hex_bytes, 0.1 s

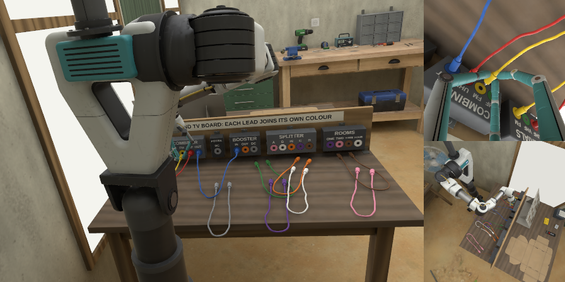R -197 551 1145, -2 97 24, -100 0 -9, 10, tips 0 -14 199, 9 7 198, -7 6 198. Base. Camera 616, -5 40 92, 99 11 0

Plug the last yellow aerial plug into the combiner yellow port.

800800800800800800FFF8007F480080D7F27F6800800800800800800
